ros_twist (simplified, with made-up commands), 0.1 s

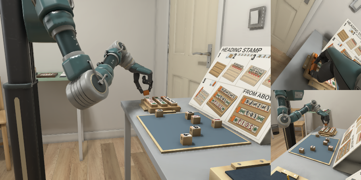R 426 -2 67, 16 1 -99, 99 2 16, 11, tips 15 29 124, 15 64 125, 7 45 62, -10 43 56, -22 42 51. Base. Camera 196 -936 263, 19 96 -20, 98 -19 0

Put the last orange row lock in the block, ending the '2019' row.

twist: {linear: {x: 0.001, y: -0.009, z: -0.039}, angular: {x: 0.00, y: 0.00, z: -0.04}}
gripper: {position: 0.000}
thumb: {thumb_x: 0.000, thumb_y: 0.000, thumb_z: 0.000}
index: {index_x: 0.000, index_y: 0.000, index_z: 0.000}
middle: {middle_x: 0.000, middle_y: 0.000, middle_z: 0.000}
ring: {ring_x: 0.000, ring_y: 0.000, ring_z: 0.000}
little: {little_x: 0.000, little_y: 0.000, little_z: 0.000}
cmd_vel: {linear: {x: 0.000, y: 0.000}, angular: {z: 0.00}}
